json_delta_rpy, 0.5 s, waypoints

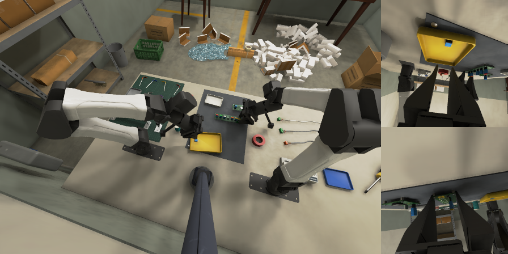R 348 -128 835, -5 70 -71, -100 -7 0, 39. L 168 75 888, 13 -67 -73, 98 18 0, 24. Camera -97 18 1448, 47 14 -87, 28 -96 0

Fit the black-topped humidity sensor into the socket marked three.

{"right": {"position": {"x": 0.1, "y": -0.1, "z": 0.0}, "rotation": {"roll": -0.1, "pitch": -0.1, "yaw": 0.0}, "grip": 0.38}, "left": {"position": {"x": -1.5, "y": 5.0, "z": -49.3}, "rotation": {"roll": -5.2, "pitch": 0.1, "yaw": 0.4}}}
